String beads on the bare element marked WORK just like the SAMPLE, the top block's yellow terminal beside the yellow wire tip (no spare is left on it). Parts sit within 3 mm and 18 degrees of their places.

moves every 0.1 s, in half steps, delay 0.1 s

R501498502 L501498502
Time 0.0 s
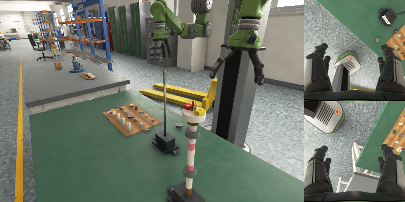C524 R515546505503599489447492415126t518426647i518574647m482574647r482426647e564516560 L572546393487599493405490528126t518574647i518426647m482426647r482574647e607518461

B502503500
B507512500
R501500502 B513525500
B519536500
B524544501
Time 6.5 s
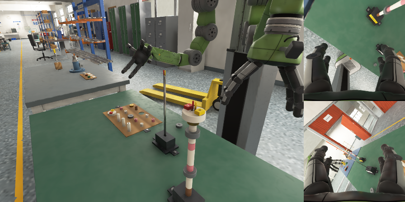C524 R485537431485501401436576510126t518426647i518574647m482574647r482426647e564552525 L562546341487599493405490528126t518574647i518426647m482426647r482574647e597518410

R495550522548482559500
R491548529545482553500
R489544533541484544500
R486538536537484537500
R485534534534486534500
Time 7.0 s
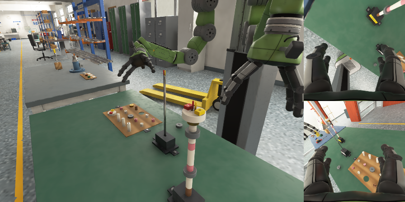C524 R483551438492536407406528519126t518426647i518574647m482574647r482426647e558550524 L562546341487599493405490528126t518574647i518426647m482426647r482574647e597518410

R486528533529488528500
R488522529524490522500
R490516525519492516500
R491512521515494511500
R496506514509496508500
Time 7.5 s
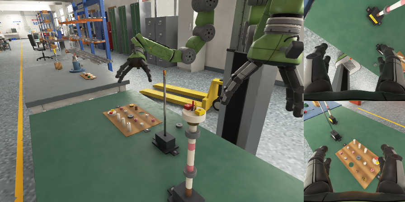C524 R479559446491555417401503513126t518426647i518574647m482574647r482426647e554549523 L562546341487599493405490528126t518574647i518426647m482426647r482574647e597518410

hold
hold
R501500502
hold
R500502503t500503500i500497500m500497500r500503500
R500516503500496500500t500509500i500491500m500491500r500509500
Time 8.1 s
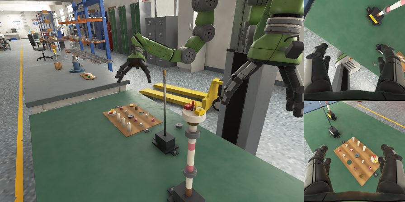C524 R479560447491557419401500511126t518426647i518574647m482574647r482426647e553548523 L562546341487599493405490528126t518574647i518426647m482426647r482574647e597518410

R501530504500494500500t500512500i500488500m500488500r500512500
R503532503500494500500t500510500i500489500m500489500r500511500
R501528502500494500500t500507500i500489500m500489500r500511500
R501516502t500505500i500489500m500489500r500511500
Rt500505500i500489500m500489500r500511500
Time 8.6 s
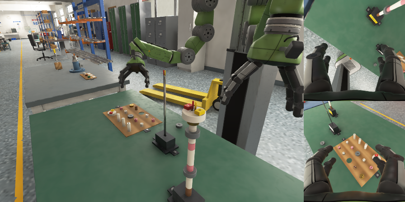C524 R479566447495557418400500507102t518441647i518558647m482558647r482442647e553549523 L562546341487599493405490528126t518574647i518426647m482426647r482574647e597518410

Rt500506500i500489500m500489500r500511500
Rt500508500i500489500m500489500r500511500
Rt500508500i500489500m500489500r500511500
Rt500509500i500489500m500489500r500511500
R501498504t500509500i500488500m500488500r500512500
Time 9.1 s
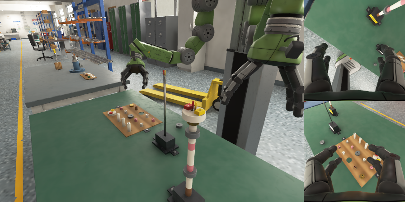C524 R479567447495558418400500506074t518451647i518541647m482541647r482459647e553549523 L562546341487599493405490528126t518574647i518426647m482426647r482574647e597518410

Rt500509500i500488500m500488500r500512500
Rt500510500i500487500m500487500r500513500
Rt500512500i500494500m500494500r500506500
R501498502t500512500i500494500m500494500r500506500
Rt500513500m500496500r500504500
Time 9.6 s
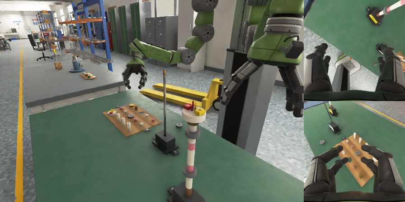C524 R479567448495558418400500506041t518467647i518524647m482524647r482476647e553549523 L562546341487599493405490528126t518574647i518426647m482426647r482574647e597518410

Rt500505498i500489497m500489497r500511497
Rt500513495i500478492m500478492r500522492
R503500503t500502500i500501500m500501500r500499500 L501500502
R503510503e500514500 L501510502e499512498
R501528502e497530500 L501526502e499530498
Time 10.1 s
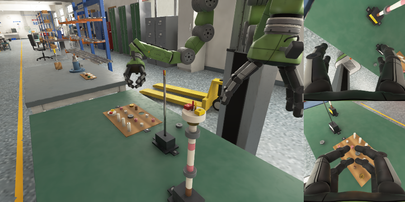C524 R479567448495558418400500506010t518483644i518509643m482509643r482491643e553549523 L562547341487599493405490528126t518574647i518426647m482426647r482574647e597518410

R501544502e497542500 L503542503e500544500
R500550500e500546500 L501550502e500550500
R501552502e500546500 L501554502e500552500
R501546502e500546500 L500546503e500548500
R501536502e497544500 L501534504e499540498
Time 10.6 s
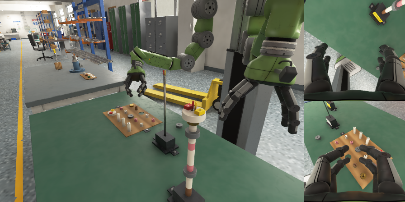C524 R479579448495558418400500506024t518480647i518520646m482520646r482480646e553560523 L562558341487599493405490528126t518574647i518426647m482426647r482574647e597529410

R503522503e497534500 L503522503e499528498
hold
L501498502
hold
hold
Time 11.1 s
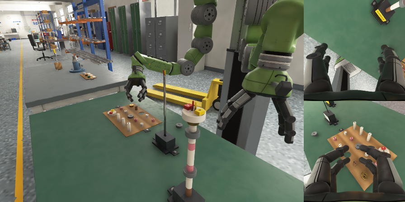C524 R479584448495558418400500506024t518480647i518520646m482520646r482480646e553567523 L562564341487599493405490528126t518574647i518426647m482426647r482574647e597535410

hold
R498510501497498500500
R497520500
R498530501
R501534502
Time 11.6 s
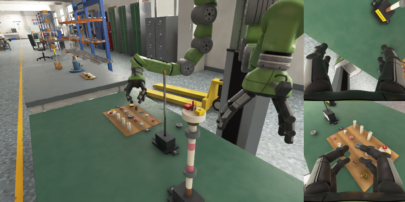C524 R478587447496557418400500505024t518480647i518520646m482520646r482480646e553567523 L562564341487599493405490528126t518574647i518426647m482426647r482574647e597535410

R501532502
R501526502
R501516502
R501508502
R501504502
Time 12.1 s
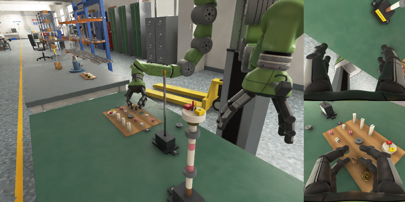C524 R478594447496557418400500505024t518480647i518520646m482520646r482480646e554568524 L562564341487599493405490528126t518574647i518426647m482426647r482574647e597535410

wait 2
Rt500503500i500498500m500498500r500502500
Rt500505500i500495500m500495500r500504500
Rt500505500r500505500
Rt500505500i500495500m500495500r500505500
Rt500505500i500495500m500495500r500505500
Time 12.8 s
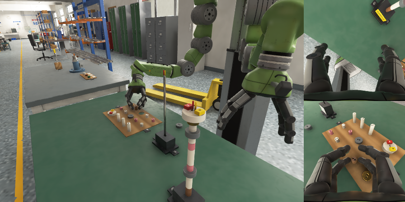C524 R478595447496557418400500505016t518484647i518516646m482516646r482483646e554568524 L562564341487599493405490528126t518574647i518426647m482426647r482574647e597535410

Rt500505500i500495500m500495500r500505500
Rt500505500i500495500m500500499r500500499
Rt500505500i500495500m500501500r500500499
Rt500505500i500495500
Ri500495500r500499500
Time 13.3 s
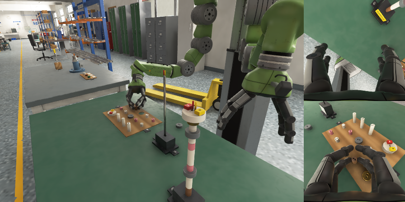C524 R478595447496557418400500505001t518492647i518509647m482514647r482486646e554568524 L562564341487599493405490528126t518574647i518426647m482426647r482574647e597535410

R503496503t500502499i500497498m500496498r500503499
R503484503t500506497i500491496m500489496r500510497
R501470502t500504498i500494497m500493498r500506498
R502450499498502501500i500495498r500505499
R508432494498504501500
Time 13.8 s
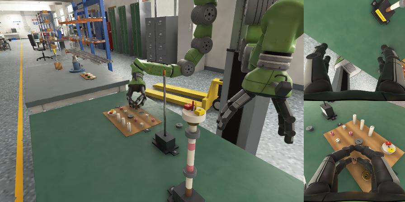C524 R479592448496557418400500506000t518495646i518507646m482513646r482487646e554568524 L562564341487599493405490528126t518574647i518426647m482426647r482574647e597535410

R519422479500506500500
R533418464500508500500
R542420451500508500500t500503498i500496498
R548424443500508500500
R550428441500508500500
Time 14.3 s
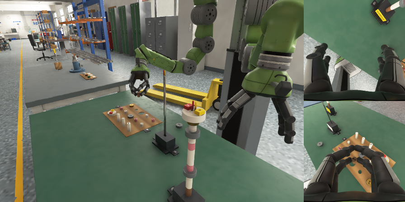C524 R485572440490557418401500512000t518495646i518507646m482513646r482486647e556565521 L562564341487599493405490528126t518574647i518426647m482426647r482574647e597535410

R550430441499508498500t500502499
R551430440499508498500
R551428440498508501500
R553430442498508501500
R551430443499510498500e496480456
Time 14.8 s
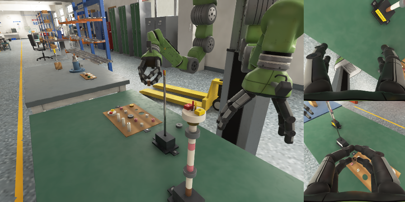C524 R498553423483557419402500520000t518494646i518507646m482513646r482486647e557561514 L562564341487599493405490528126t518574647i518426647m482426647r482574647e597535410

R550428441500510500500e494476447
R550428441500508500500
R551428443500508500500
R548434448498508501500
R539444459498506501500
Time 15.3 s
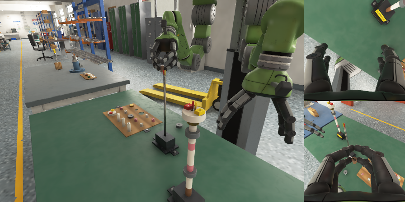C524 R510536408477557421404500528000t518494646i518507646m482513646r482486647e557553500 L562564341487599493405490528126t518574647i518426647m482426647r482574647e597535410

R529456470
R518470482
R511482491
hold
R501496502
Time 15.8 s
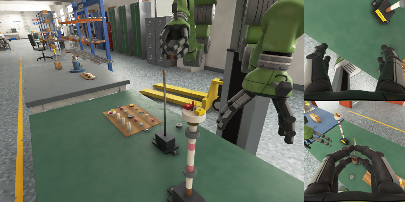C524 R518524398474557422405500531000t518494646i518507646m482513646r482486647e558547492 L562564341487599493405490528126t518574647i518426647m482426647r482574647e597535410

hold
Ri500497499
R501498502
R498488494500502500500
R494476484
R490462469
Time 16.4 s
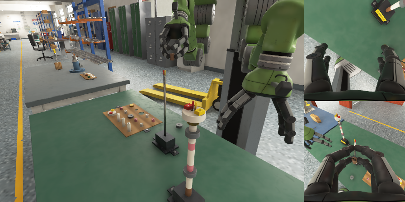C524 R518523398474556422405500531000t518494646i518507646m482513646r482486647e557545491 L562564341487599493405490528126t518574647i518426647m482426647r482574647e597535410

R485454455
R479458442
R475468434
R476482439
R481496447
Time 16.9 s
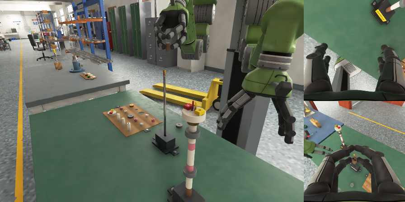C524 R512513383474557422405500532000t518494646i518507646m482513646r482486647e553533479 L562564341487599493405490528126t518574647i518426647m482426647r482574647e597535410

R487504466
R495506485
R500504497
R501500502
hold
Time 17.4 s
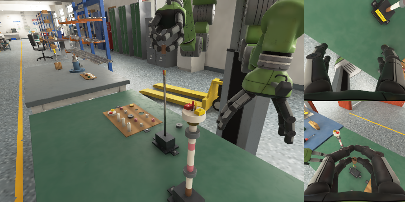C524 R509514375473557422405500532000t518494646i518507646m482513646r482486647e551530475 L562564341487599493405490528126t518574647i518426647m482426647r482574647e597535410

hold
R501516502
R503532503
R501540504
R501538504
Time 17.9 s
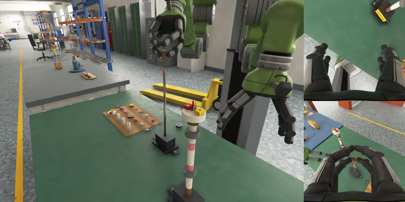C524 R509517374473557422405500532000t518494646i518507646m482513646r482486647e552532476 L562564341487599493405490528126t518574647i518426647m482426647r482574647e597535410

R501530504
R503520503
R503514503
R501510502
R500508503
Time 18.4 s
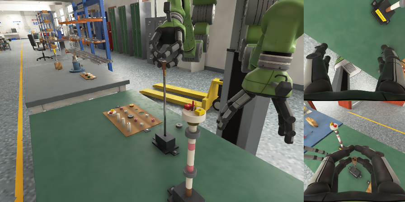C524 R509525375473557422405500532000t518494646i518507646m482513646r482486647e553537478 L562564341487599493405490528126t518574647i518426647m482426647r482574647e597535410

R501510504
R501524504
R501540502
R501558502
R503572503
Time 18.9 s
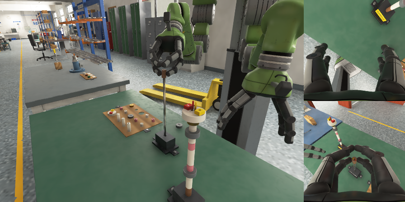C524 R509533375473557422405500532000t518494646i518507646m482513646r482486647e554541480 L562564341487599493405490528126t518574647i518426647m482426647r482574647e597535410

R501588504
R503598503
R500604503
R501604502
R503602503
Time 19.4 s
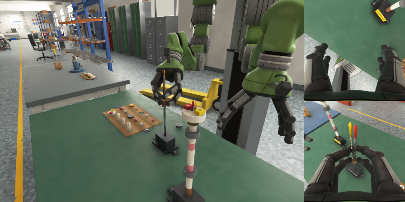C524 R509559375473557422405500532000t518494646i518507646m482513646r482486647e557551487 L562564341487599493405490528126t518574647i518426647m482426647r482574647e597535410

R503594503
R501584504
R500566503
R501544504e504518505 Le499498498
R501522502
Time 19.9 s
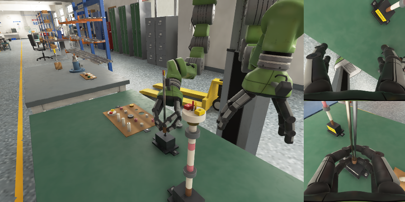C524 R509581375474557422405500532000t518494646i518507646m482513646r482486647e559559492 L562564341487599493405490528126t518574647i518426647m482426647r482574647e597535410

R501510502
R501504502
hold
hold
hold
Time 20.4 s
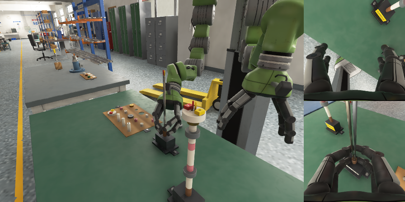C524 R509584375473557422405500532000t518494646i518507646m482513646r482486647e560560492 L562564341487599493405490528126t518574647i518426647m482426647r482574647e597535410

Rt500501499i500498498m500496498r500505498
Rt500494500i500505500m500501499r500500499
Rt500487501i500512501m500506500r500495500
Rt500486500i500513501m500507500r500494500
Rt500491500r500495500
Rr500497500
hold
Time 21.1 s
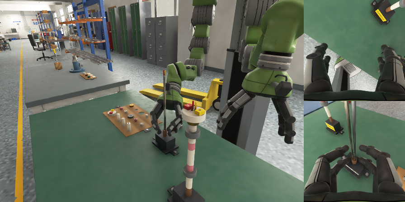C524 R509584375473557422405500532025t518479646i518520647m482519646r482481646e560560492 L562564341487599493405490528126t518574647i518426647m482426647r482574647e597535410

hold
R502496509t500501500i500499500
R507494520
R511492535
R515490548
R506488553499496498500
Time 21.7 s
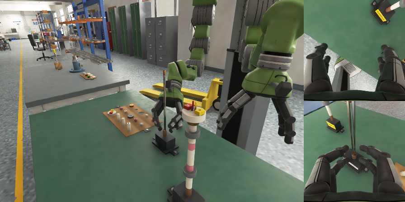C524 R511583380473557422405500532024t518480646i518520647m482520646r482480646e561562496 L562564341487599493405490528126t518574647i518426647m482426647r482574647e597535410

R487488553499488498500
R461488547498482501500
R434490543498476501500
R416492537497470500500
R407494530497468500500
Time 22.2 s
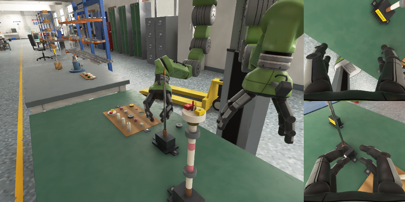C524 R501580393486555418402500517024t518480646i518520647m482520646r482480646e558564503 L562564341487599493405490528126t518574647i518426647m482426647r482574647e597535410

R404494527497468500500
R409494525497470500500
R421502525498474501500
R443512520500478500500
R466518513500486500500
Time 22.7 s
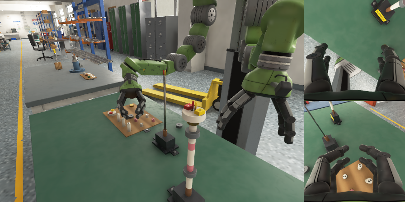C524 R478581399509554416401500490024t518480646i518520647m482520646r482480646e536553499 L562564341487599493405490528126t518574647i518426647m482426647r482574647e597535410

R487516506
R498512504500500500500
R501504502
hold
hold
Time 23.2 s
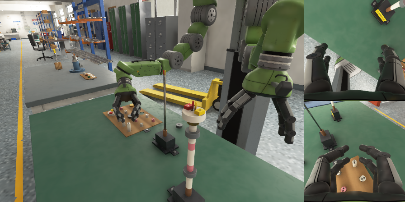C524 R475584400513553416401500485024t518480646i518520647m482520646r482480646e530549497 L562564341487599493405490528126t518574647i518426647m482426647r482574647e597535410

R501508502
R503516503
R503524503
R500528503
R500524503
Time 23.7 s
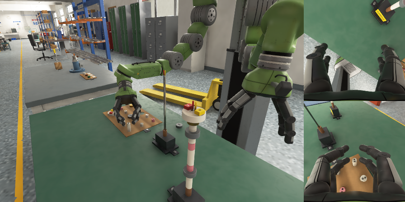C524 R475589400513553416401500485024t518480646i518520647m482520646r482480646e530550497 L562564341487599493405490528126t518574647i518426647m482426647r482574647e597535410

R501520502
R501512502
R503506503
R503502503
hold
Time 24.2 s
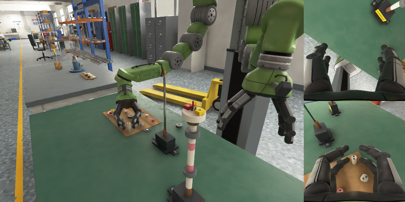C524 R475593400513553416401500485024t518480646i518520647m482520646r482480646e530550497 L562564341487599493405490528126t518574647i518426647m482426647r482574647e597535410

hold
Rt500502500i500497500m500498500r500502500
Rt500504500i500495500m500496500r500505500
Ri500495500
Rt500504500i500495500m500496500r500505500
Rt500504500i500495500m500496500r500505500
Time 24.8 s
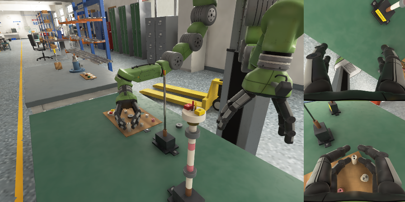C524 R475593400513553416401500485016t518484646i518515647m482517646r482484646e530550497 L562564341487599493405490528126t518574647i518426647m482426647r482574647e597535410

Rt500504500i500495500m500496500r500505500
Rt500504500i500495500m500496500r500505500
Rt500504500i500495500m500501500r500500499
Rt500504501i500495500m500501500r500499500
Rt500504501i500495500
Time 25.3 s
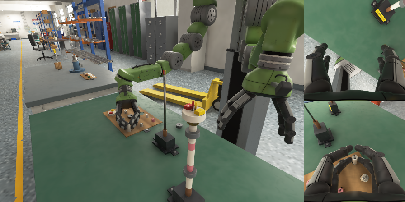C524 R475593400513553416401500485002t518490646i518508647m482515647r482487647e530550497 L562564341487599493405490528126t518574647i518426647m482426647r482574647e597535410

Rt500505500
Rt500503498i500495498m500494498r500506498
R500496503t500504498i500493497m500492498r500508498
R500484503t500504498r500508498
R503468503r500507498
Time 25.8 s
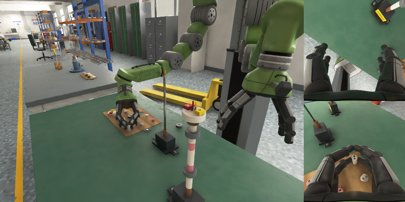C524 R475593400513554416401500485000t518493647i518505647m482514647r482487647e530550497 L562564341487599493405490528126t518574647i518426647m482426647r482574647e597535410

R504446502500496500500
R506428498500494500500
R513412491500492500500
R525404486500488500500
R533400480500488500500
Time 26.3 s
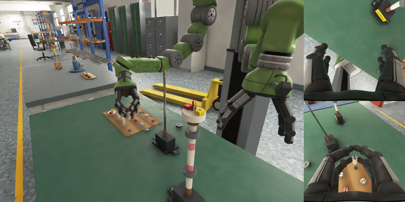C524 R477575398516554417402500481000t518493647i518505647m482514647r482488647e530547496 L562564341487599493405490528126t518574647i518426647m482426647r482574647e597535410

R536402477500488500500t500503498
R539402475500488500500
R539404475499488498500
R539404475499488498500i500495498
R539404475500488500500
